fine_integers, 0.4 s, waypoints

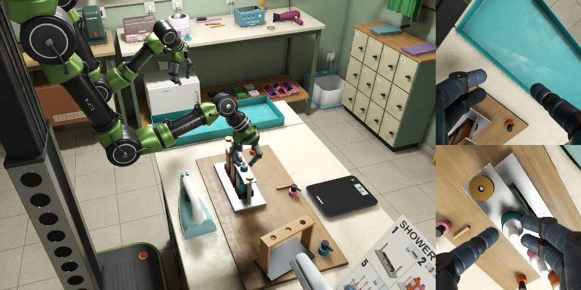R 588 -210 186, 0 1 -100, -85 52 0, 23, tips 0 -19 145, 12 22 147, -12 21 147. L 474 279 301, 0 0 -100, 78 62 0, 48, tips 0 33 145, 12 -32 147, -12 -32 147. Base. Camera 236 -1160 1006, 21 78 -59, 96 -28 -3
58790,-21025,18594,-15371,27310,81,2319,0,-1902,14540,1152,2187,14674,-1152,2069,14670,47420,27899,30142,13672,28244,59,4772,0,3301,14543,1152,-3175,14658,-1151,-3188,14677,0,0,0

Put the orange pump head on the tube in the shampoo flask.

55161,-23678,27970,-14622,27694,53,1999,0,-1912,14536,1152,1861,14649,-1151,1766,14671,55079,20222,27344,17018,26388,-66,4759,0,3270,14541,1152,-3238,14653,-1152,-3203,14671,-1,6,3
